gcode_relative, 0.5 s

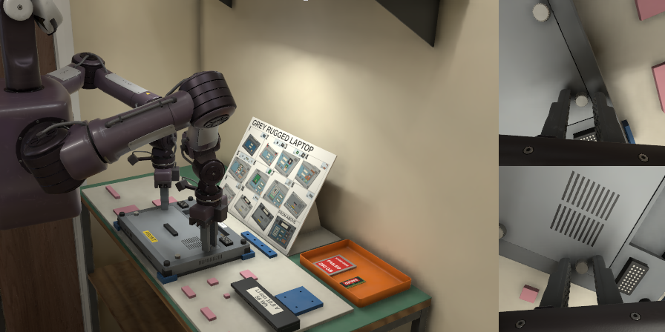R 445 -68 843, 0 0 -100, 83 56 0, 23. L 425 213 844, 0 0 -100, 39 92 0, 23. Base. Camera -70 -1274 1564, 43 83 -36, 89 -46 1

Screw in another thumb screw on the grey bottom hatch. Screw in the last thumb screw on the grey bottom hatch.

T1 G91 G1 X0.0 Y-0.2 Z-0.5 A-0.1 B0.1 C29.8 S8.6
T2 G91 G1 X-0.4 Y-0.3 Z-0.2 A0.1 B-0.3 C29.8 S15.4
